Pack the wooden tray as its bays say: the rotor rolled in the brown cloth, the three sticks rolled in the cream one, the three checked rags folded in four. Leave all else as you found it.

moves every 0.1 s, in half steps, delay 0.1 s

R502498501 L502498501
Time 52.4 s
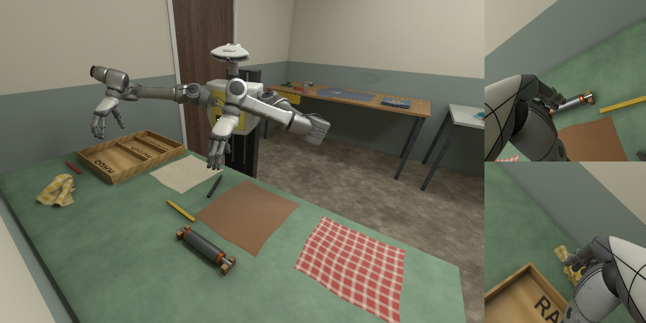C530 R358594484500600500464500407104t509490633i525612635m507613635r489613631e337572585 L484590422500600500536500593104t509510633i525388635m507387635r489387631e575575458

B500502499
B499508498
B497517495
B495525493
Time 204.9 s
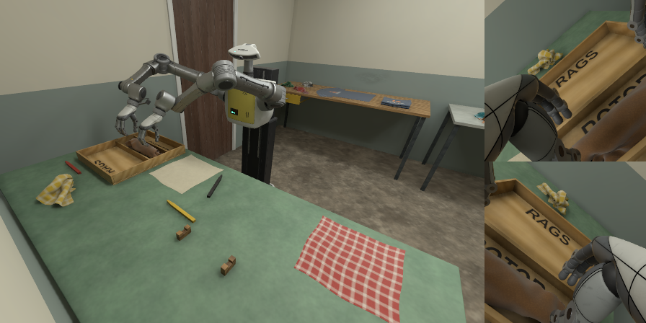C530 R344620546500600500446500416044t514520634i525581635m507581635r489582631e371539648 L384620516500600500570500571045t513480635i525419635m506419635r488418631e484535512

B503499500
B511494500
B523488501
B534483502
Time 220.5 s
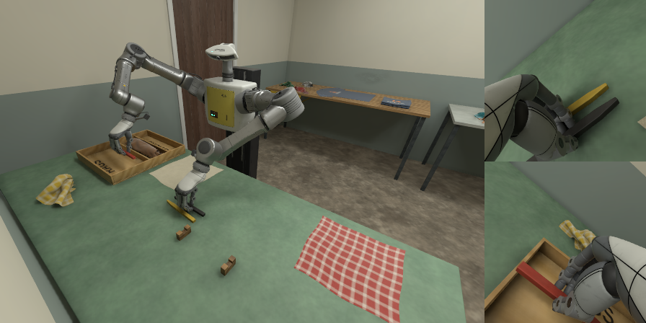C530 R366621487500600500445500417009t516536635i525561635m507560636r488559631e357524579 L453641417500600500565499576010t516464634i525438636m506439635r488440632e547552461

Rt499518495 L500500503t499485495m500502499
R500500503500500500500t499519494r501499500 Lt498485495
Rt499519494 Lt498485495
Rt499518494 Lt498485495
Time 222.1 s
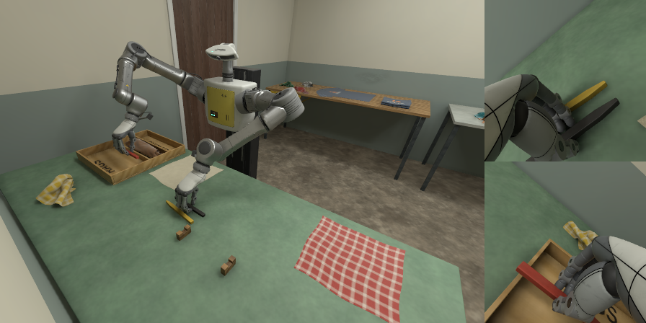C530 R368621487500600500445500416009t516536635i525561635m507560636r489559632e359522578 L453641417500600500564500576019t515468634i525434636m506432635r488436632e547552461

Rt499518494
Rt499518494
Rt499518494 Lm500501500
Rt499518494 Lt500501500i500499500m499500500r500499500
Rt499518494 L499490502m500501500
Rt499518495 L499480502i500497500m500499500r500497500
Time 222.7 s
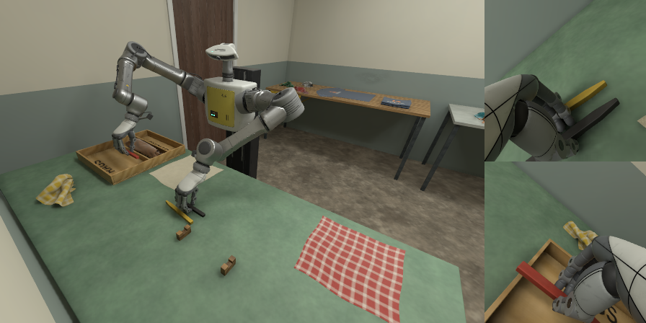C530 R368621487500600500445500416009t516536635i525561635m507560636r489559632e359522578 L453641417500600501565499576020t515468634i525432635m506432635r488435632e546552461

Rt499518495 L499474502r500495500
Rt499518494 L500476503e493484502
Rt499518494 L500484503m500499500
Rt499518494 Li500501500
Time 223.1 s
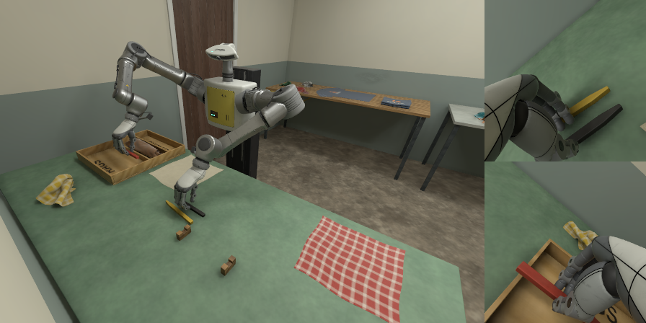C530 R368621487500600500445500416009t516536635i525561635m507560636r489559632e359522578 L453637417500600500565500576022t515469634i525430635m506431635r488430632e547549462

Rt499518494
Rt499518494
Rt499518495m499492496 Lt500501500i500498500m500498500r500498500
Rt499518495 L497496500t500502500i500497500m500497500r500497500
Rt499518494 L496496499t500501500i500498500m500499500r500499500
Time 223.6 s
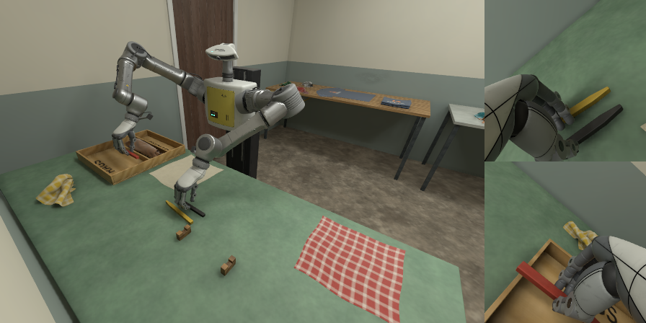C530 R368621487500600500445500416009t516535635i525561635m506560635r489559632e359522578 L453637417500600500564499576024t515469634i525430635m506430635r488429632e547549462

Rt499518494 L496496499t499504500i500496500m500496500r500496500
Rt499518494 L496498499t500502500i500499500m500499500r500499500
Rt498518494 Lt499504500i500496500m500496500r500496500
Rt498518494 L497496500t500501500i500499500m500499500r500499499
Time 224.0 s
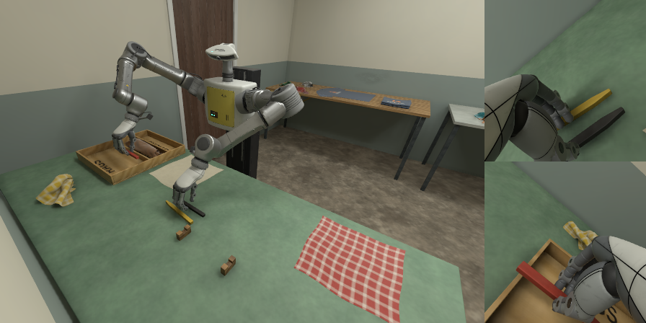C530 R368621487500600500445500416009t516535635i525561635m506560635r489559632e359522578 L452637416500600501565499576030t515472634i525427635m506427635r488426632e546549462

Rt498518494 L496496499t499504500i500496500m500496500r500496499
Rt498518495 L496496499t500501500i500499500m500499500r500499500
Rt498518495 L497498498t499504500i500496500m500496500r500496500
Rt498518494 L497498498t500501500i500499500m500499500r500499500
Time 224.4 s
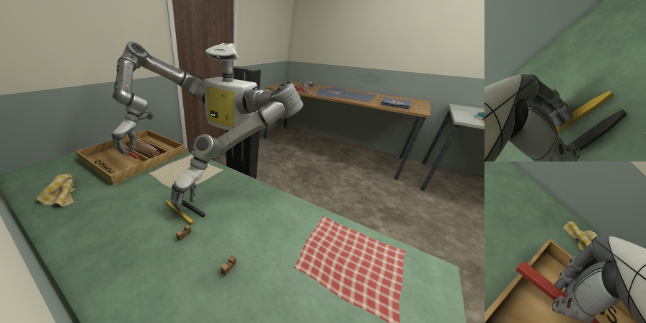C530 R368621487500600500445500416009t516535635i525561635m506560635r489559632e359522578 L451636415500600501565499576036t514475634i525423635m506423635r488423631e545549461

Rt498518494 L497498500t499504500i500496500m500496500r500496500
Rt498518494 L497496500t500501500i500499500m500499500r500499500
Rt498518494 L496496499t499504500i500496500m500496500r500496500
Rt498518494 L496496499t499506500i500494500m500494500r500494500
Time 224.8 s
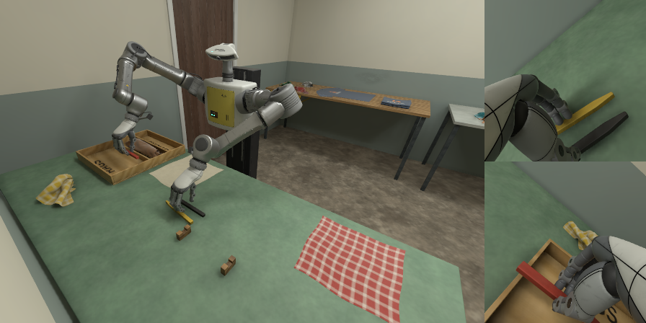C530 R368621487500600500445500416009t516535635i525561635m506560635r489559632e359522578 L450636414500600501565499576042t514478634i525420636m506420635r488419631e544549461

Rt498518494 Lt499509500i500491500m500491500r500491500
Rt498518495 Lt499508500i500493500m500493500
Rt498518495
Rt498518495
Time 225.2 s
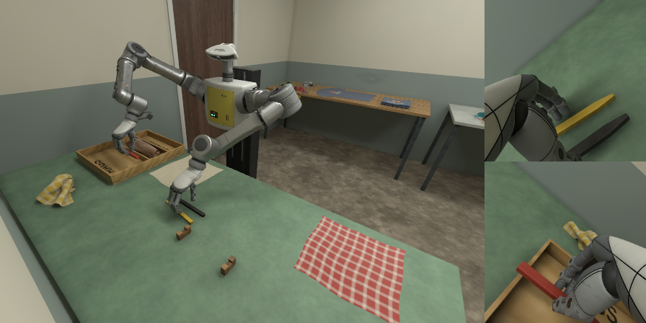C530 R368621487500600500445500416009t516535635i525561635m506560635r489559632e359522578 L450636414500600500565499576060t512487634i525411636m506411635r488411631e544549461

Rt498518494
Rt498518494 L500506503
Rt498518494 L499514502
Rt498518494 L499514502
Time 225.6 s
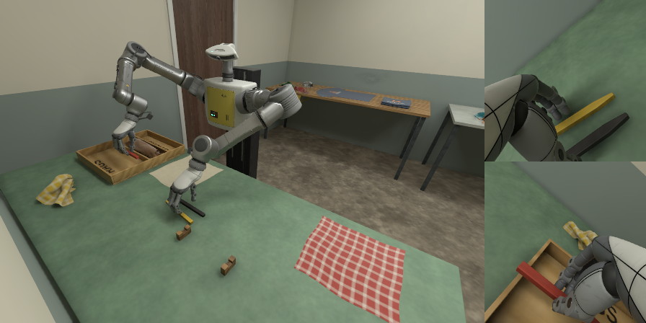C530 R368621487500600500445500416009t516535635i525561635m506560635r489559632e359522578 L450637414500600501564499576062t512488634i525410636m506410635r488410631e544549461

Rt498518494 L499512502
Rt498518494 L500510503
Rt498518495 L500510503
Rt498518495 L500508503
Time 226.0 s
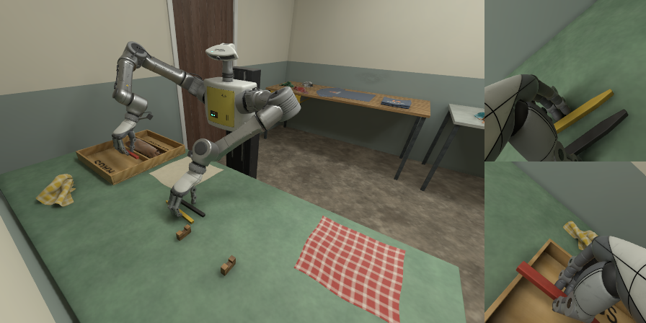C530 R368621487500600500445500416009t516535635i525561635m506560635r489559632e359522578 L450640414500600500565499576062t512488634i525410636m506410635r488410631e543551460

Rt498518495 L500504503
Rt498518494 L500500503
Rt498518494
Rt498518494
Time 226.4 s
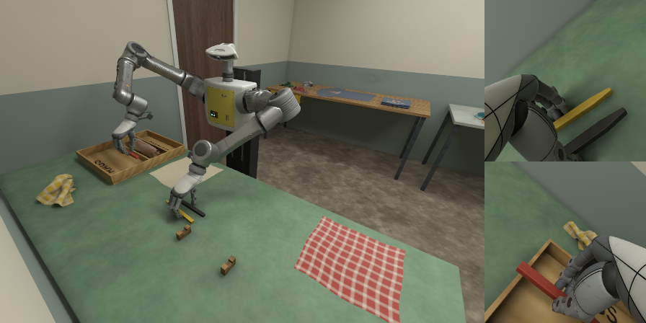C530 R368621487500600500445500416009t516535635i525561635m506560635r489559632e359522578 L450641414500600500565500576062t512488634i525410636m506410635r488410631e543552460

Rt498518494
Rt498518494 Lt500497500i500502500m500502500r500502500
Rt498518494 Lt501495500m500501500
Rt498518494 Lt501491499i500504500m500502500r500504500
Rt498518495 L500500503t501487499i499506500m500504500
Rt498518495 Lt501486498i499508499m500506499
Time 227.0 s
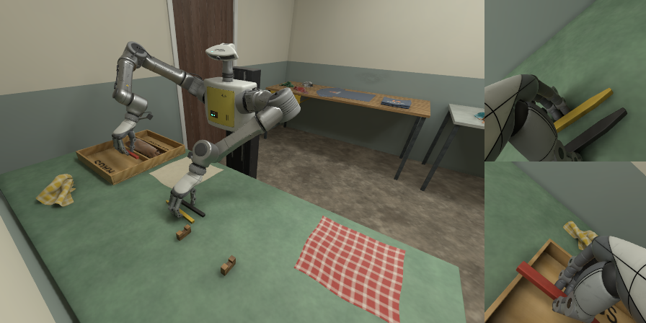C530 R368621487500600500445500416009t516535635i525561635m506560635r489559632e359522578 L450641414500600500565500576056t513483634i525412636m506411635r488412631e543552460

Rt498518495 Lt500490498i499508499m500506499
Rt498518494 Lt499507501i500501500m500501500r500502500
Rt498518494 Lt498509502i501499501
Rt498518494 Lt499506502i501500501m500500501
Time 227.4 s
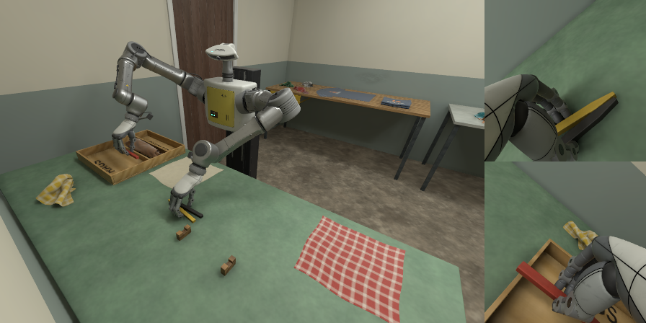C530 R368621487500600500445500416009t516535635i525561635m506560635r489559632e359522578 L450641414500600500564500576039t515473633i524419635m506417634r488415631e543552460

Rt498518494 Lt500501500i500499500r500504500
Rt498518494 Lt500494499i500503500m500502500
Rt498518494 Lt501489498i500506499m500503499
Rt498518494 Lt501487498i500508499m500504500r500503500
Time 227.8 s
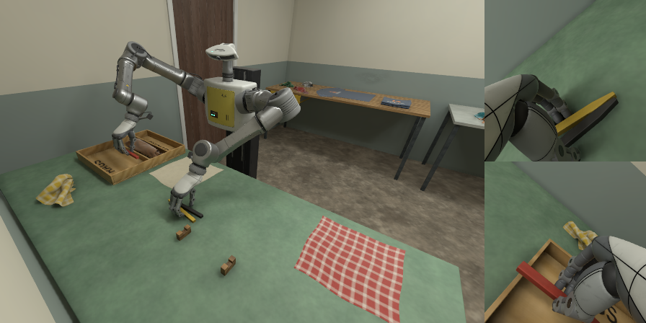C530 R368621487500600500445500416009t516535635i525561635m506560635r489559632e359522578 L450641414500600500564500576044t514477634i525419635m506417635r488419631e543552460

Rt498518495 Lt500489498i499508499m500504500
Rt498518495 Lt500495499m500503500r500504500
Rt498518495 Lt500495499i500505499m500504499r500505500
Rt498518494 Lt499498500i500503500m500501500
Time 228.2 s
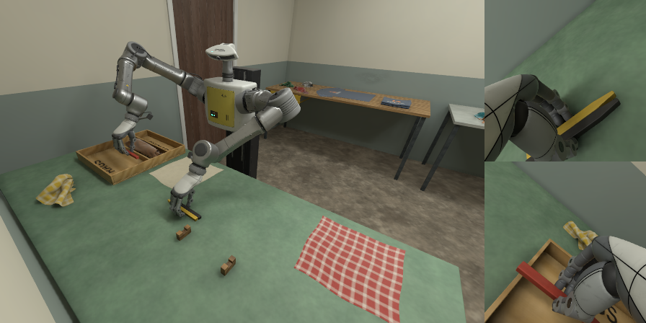C530 R368621487500600500445500416009t516535635i525561635m506560635r489559632e359522578 L450641414500600500565500576027t516466633i524425635m506421635r488422631e543552460

Rt498518494 Lt499495499i500505499m500501500
Rt498518494 Lt499494498
Rt498518494 Lt500491498i499508499m500504500r500502500
Rt498518494 Lt500492498r500503500
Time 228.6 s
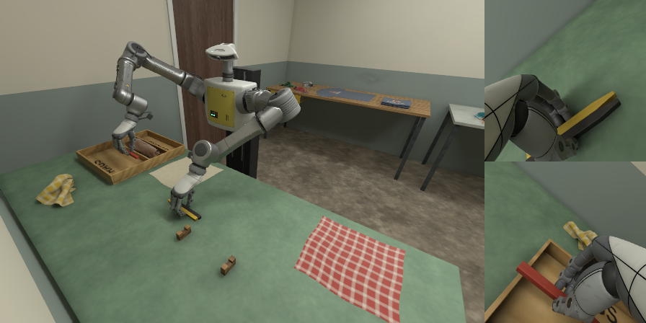C530 R368621487500600500445500416009t516535635i525561635m506560635r489559632e359522578 L450641414500600500564500576026t516466633i525425635m506423635r488426631e543552460

Rt498518494 Lt500492498
Rt498518494 Lt500494499i500507499
Rt498518495 Lt500491498i500508498r500503499
Rt498518495 Lt500490497
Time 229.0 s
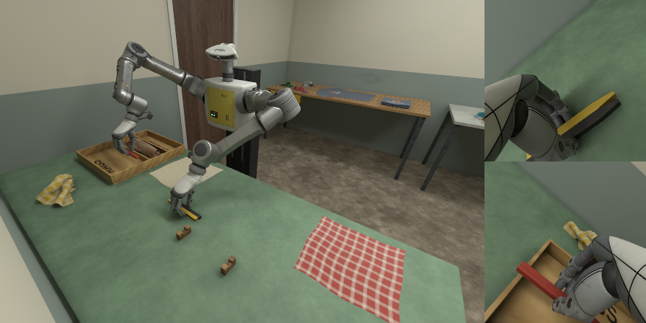C530 R368621487500600500445500416009t516535635i525561635m506560635r489559632e359522578 L450641414500600500565500576025t516466633i524426635m506425635r488427632e543552460

Rt498518494 Lt500489497i499509498m500502499
Rt498518494 Lt500488497r500502500
Rt498518494 Lt500489497
Rt498518494 Lt500489497m500502500
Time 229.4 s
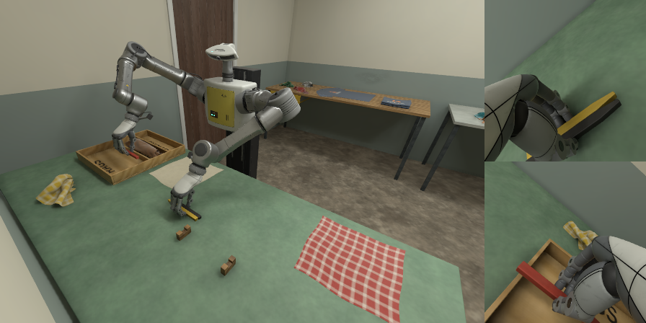C530 R368621487500600500445500416009t516535635i525561635m506560635r489559632e359522578 L450641414500600500564500576024t516466633i525427635m506426635r488427631e543552460

Rt498518494 Lt500489497
Rt498518494 Lt500489497r500503499
Rt498518495 Lt500489497
Rt498518495 Lt500489497
Rt498518494 Lt500488497
Rt498518494 Lt500488497
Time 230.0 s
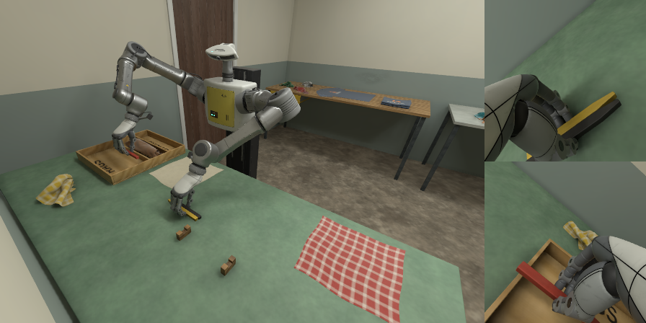C530 R368621487500600500445500416009t516535635i525561635m506560635r489559632e359522578 L450641414500600500565500576024t516466633i525427635m506426635r488427632e543552460

Rt498518494 Lt500488497
Rt498518494 Lt500488496
Rt498518494 Lt500488496
Rt498518494 Lt500492498i500507499m500501500r501502500
Rt498518495 Lt500490497i499508498
Rt498518495 Lt500489497m500502499r500502499
Rt498518494 Lt500488497i499509498r500503499
